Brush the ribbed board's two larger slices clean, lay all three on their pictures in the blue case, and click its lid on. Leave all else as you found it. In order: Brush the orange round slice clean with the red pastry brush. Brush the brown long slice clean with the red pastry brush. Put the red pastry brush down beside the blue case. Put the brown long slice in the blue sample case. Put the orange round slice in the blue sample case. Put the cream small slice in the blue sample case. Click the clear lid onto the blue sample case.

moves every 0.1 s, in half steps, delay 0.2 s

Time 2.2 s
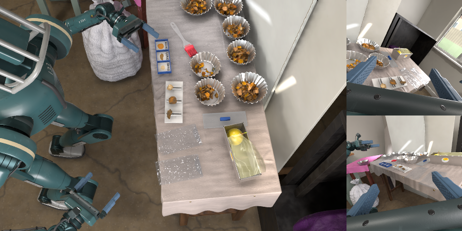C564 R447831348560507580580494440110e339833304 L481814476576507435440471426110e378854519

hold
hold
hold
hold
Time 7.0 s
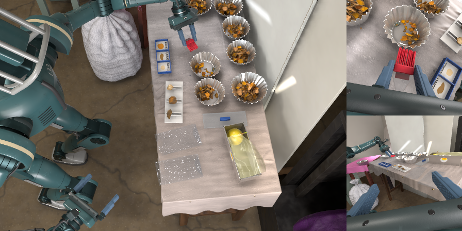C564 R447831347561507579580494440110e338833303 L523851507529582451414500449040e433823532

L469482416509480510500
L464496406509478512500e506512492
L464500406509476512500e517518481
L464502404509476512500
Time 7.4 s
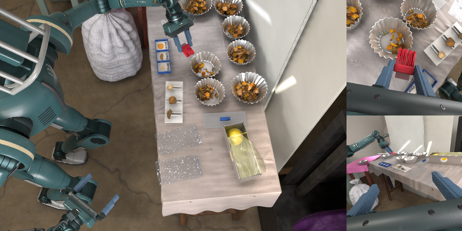C564 R447831347561507579580494440110e339833303 L516844489530587461423499436040e433821533

L464500402511476511500
L462500404511476511500
L462500406509476512500
L462502406509476512500
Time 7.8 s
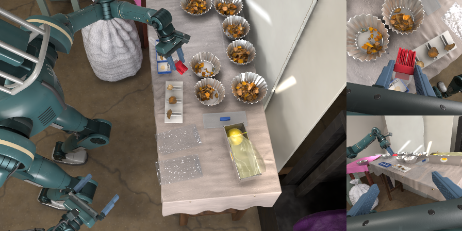C564 R447831347561507579580494440110e339833303 L509844471530591472434498425040e437824529

L464502404509476514500
L464502406511476511500e558488437
L465508410511478511500e557466445
L469524422509480510500e544468457
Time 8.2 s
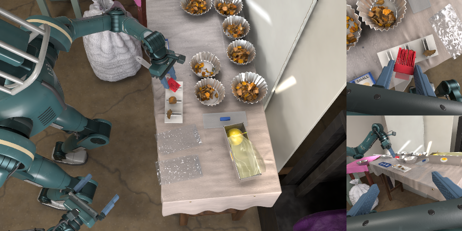C564 R447831347561507579580494440110e338833303 L500844448526595485450499413040e451826513

L474544435504484508500e528484466
L481562457502490504500e509506477
L491566475500496502500e495522488
L495546488500498502500
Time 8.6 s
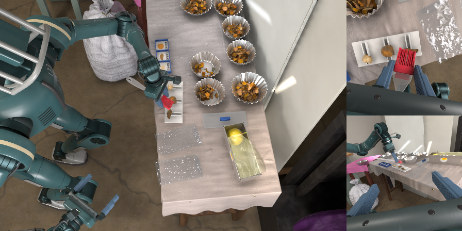C564 R447831347561507579580494440110e338833303 L495851435522597492460501408040e457822506

hold
hold
hold
hold
hold
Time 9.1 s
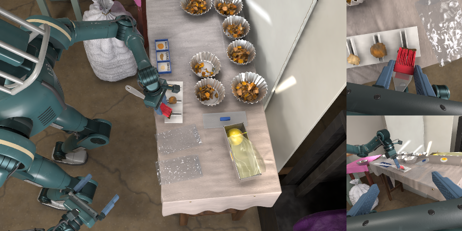C564 R447831347561507579580494440110e338833303 L494859433521597492462501408040e457825504

L500500500500500498500
L500500502
L503502518
L506502530
L504500508
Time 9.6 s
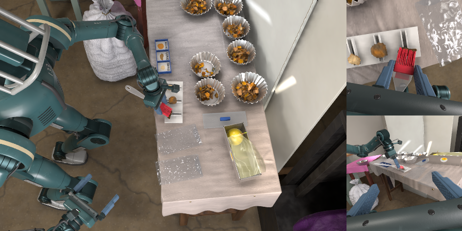C564 R447831347561507579580494440110e338833303 L494859434522597492462502408040e457825505

L500498472
L493500450
L487500457500498500500
L490500493
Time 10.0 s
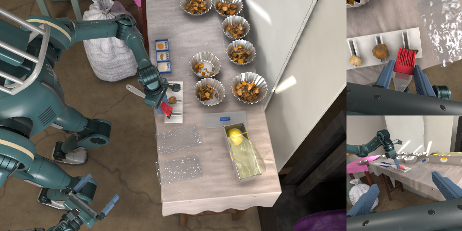C564 R447831347561507579580494440110e338833303 L495859433522597492462501408040e457825505

L498500528
L507502548
L511500543
L508500508
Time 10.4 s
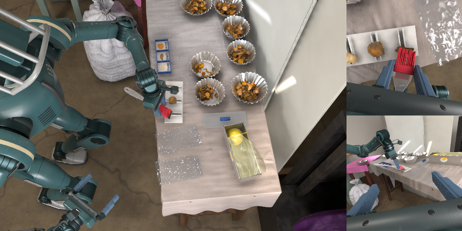C564 R447831347561507579580494440110e338833303 L494859433522597492462501407040e457825504

L504500472
L495500450
L490500459
L490500493
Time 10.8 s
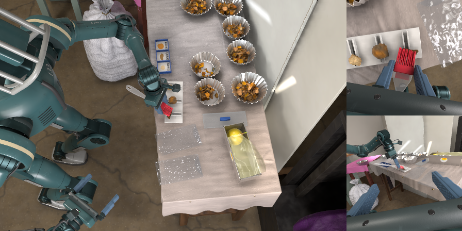C564 R447831347561507579580494440110e338833303 L495859433522597492462501407040e457825505

L496500528
L505500548
L513502543
L510502507
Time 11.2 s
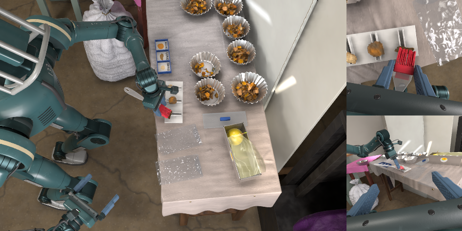C564 R447831347561507579580494440110e338833303 L493859433522597492462501407040e457825504

L504500470
L493498452
L488500459
L490502493
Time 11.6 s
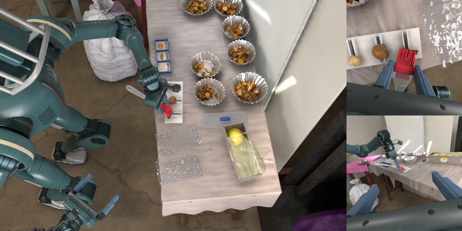C564 R447831347561507579580494440110e338833303 L495859431522597492462501407040e457825503

L496500528
L507500548
L512500541
L510502507
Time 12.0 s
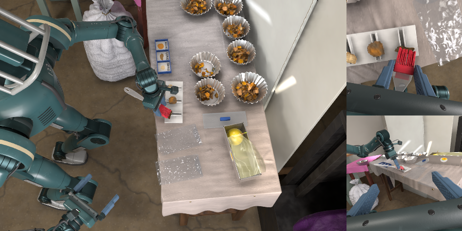C564 R447831347561507579580494440110e338833303 L493859433523597492462501407040e457825504

L504500472
L493500452
L487500457
L490500493
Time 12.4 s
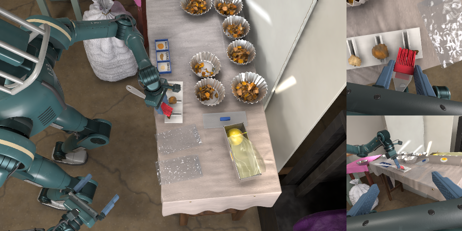C564 R447831347561507579580494440110e338833303 L495859433522597492462501407040e456825505

L496500528
L505502548
L513502543
L511500509
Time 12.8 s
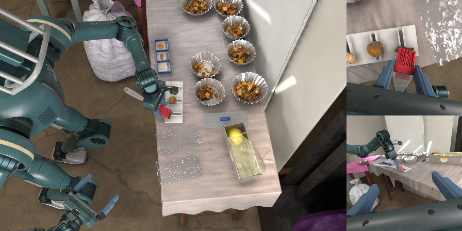C564 R447831347561507579580494440110e338833303 L494860434522597492462501407040e456825506

L504500472
L495500452
L487502457
L487502491
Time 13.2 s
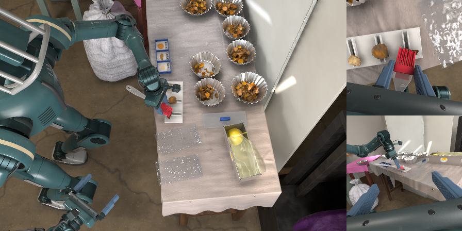C564 R447831347561507579580494440110e338833303 L495860433522597492462501407040e456825505

L496500528
L507500550
L512500541
L510502507
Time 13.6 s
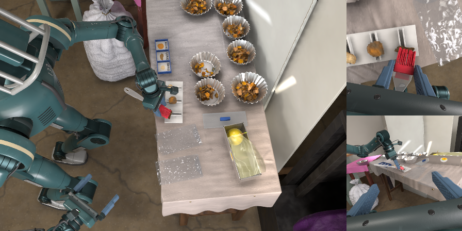C564 R447831347561507579580494440110e338833303 L493860433523597492462501407040e457826504

L504502472
L493500452
L487500457
L490502493
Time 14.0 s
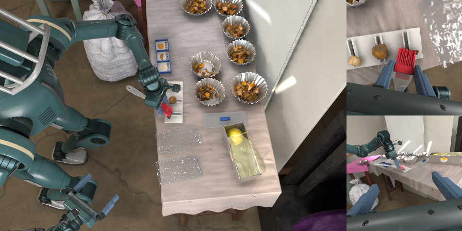C564 R447831347561507579580494440110e338833303 L495860433522597492462501407040e456825505

L496502528
L505502548
L513500543
L511502509
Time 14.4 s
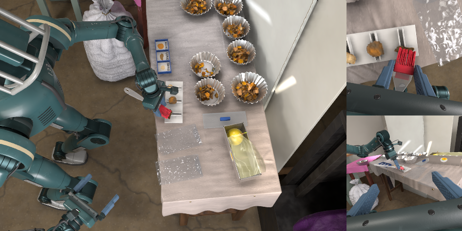C564 R447831347561507579580494440110e338833303 L493860433523597492462501407040e457826504

L504502472
L495500450
L487500457
L492502492
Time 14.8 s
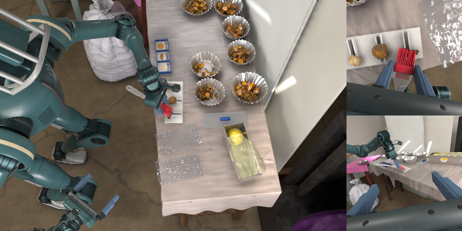C564 R447831347561507579580494440110e338833303 L495860433522597492462501407040e456825506

L497500524
L502500528
hold
hold
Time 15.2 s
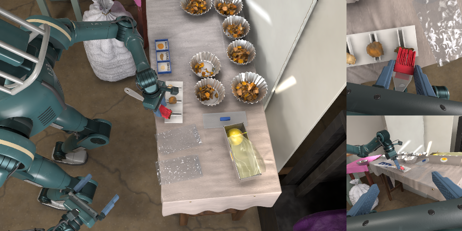C564 R447831347561507579580494440110e338833303 L494860432523597492462501407040e457825504

hold
L503484516500502500500
L508472534500504500500
L513476549500504500500
L515492555500506500500
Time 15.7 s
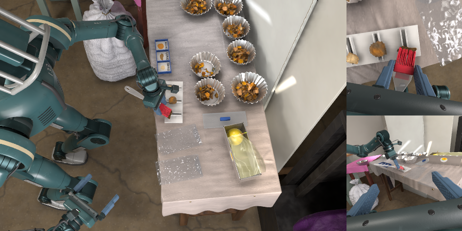C564 R447831347561507579580494440110e338833303 L494859434522597492462501408040e456825506

L515510555
L513520551500504500500
L508516530
L503506512
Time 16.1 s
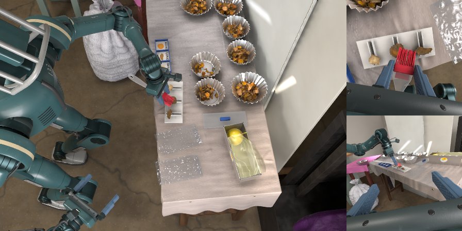C564 R447831347561507579580494440110e338833303 L497856445522597491458501409040e452822514

hold
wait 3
L498500498
L491502486
L485502477
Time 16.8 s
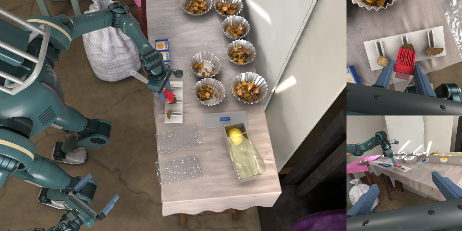C564 R447831347561507579580494440110e338833303 L498859449522597491458501409040e450822517

L486500499
L496500530
L516500541
L532500528
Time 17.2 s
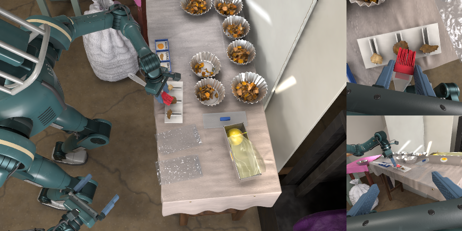C564 R447831347561507579580494440110e338833303 L495859447522597491457502410040e451822517

L528500494500500502500
L512500465
L486502459
L468500472
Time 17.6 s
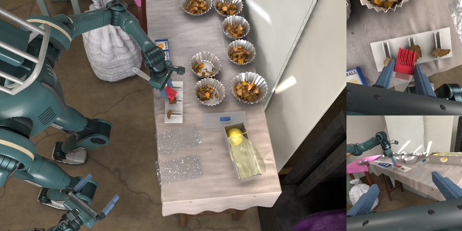C564 R447831347561507579580494440110e338833303 L500859451521597491457501410040e451822517

L472500506
L490500535
L514502541
L532500528
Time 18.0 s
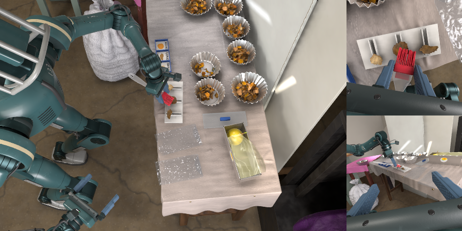C564 R447831347561507579580494440110e338833303 L495859447521597491457501410040e451822516

L528500494
L510500465
L486502459
L468500472
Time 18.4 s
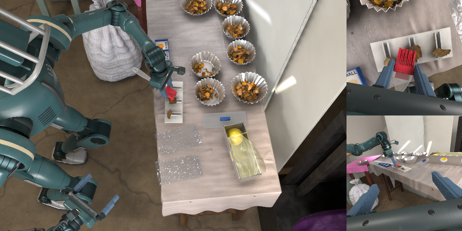C564 R447831347561507579580494440110e338833303 L500859452521597491458501409040e450821519

L472500506
L488500535
L514502541
L532500528
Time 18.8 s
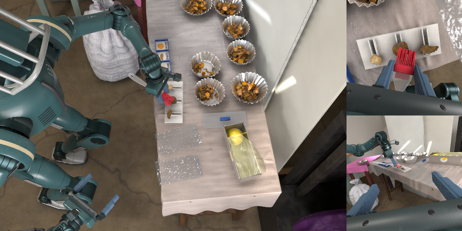C564 R447831347561507579580494440110e338833303 L495859447521597491457501410040e451822516

L528500494
L512500465
L486502459
L466500472
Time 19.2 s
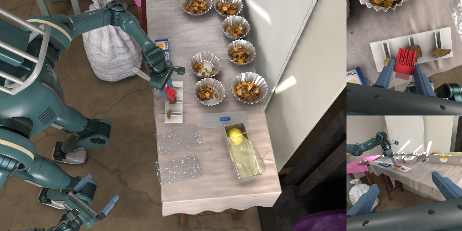C564 R447831347561507579580494440110e338833303 L500859452521597491458501409040e449821519

L470500506
L490502535
L514502541
L532500528
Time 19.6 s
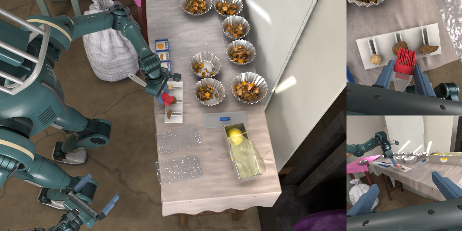C564 R447831347561507579580494440110e338833303 L495859447521597491457501410040e451823516

L528500496
L512500467
L486500459
L468500470
